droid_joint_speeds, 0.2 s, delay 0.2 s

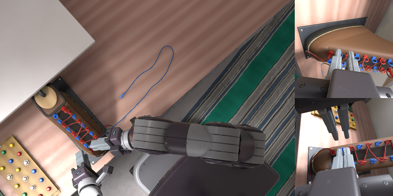R joints -37 37 40 112 -15 -70 -55, 377 125 986, 54 70 -47, 70 -6 71, 5. L joints 16 7 64 115 -36 -51 97, 384 185 984, 67 -28 -69, 70 -6 71, 16. Torso joints 808. Base. Camera 258 -5 2266, 8 -9 -99, -73 -69 0

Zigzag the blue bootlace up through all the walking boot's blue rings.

[0.09, 0.17, -0.01, -0.20, -0.19, -0.05, 0.06, 1.00, -0.12, 0.15, 0.03, -0.18, 0.11, -0.01, 0.01, 0.83, 0.000, 0.000, 0.000, 0.00]
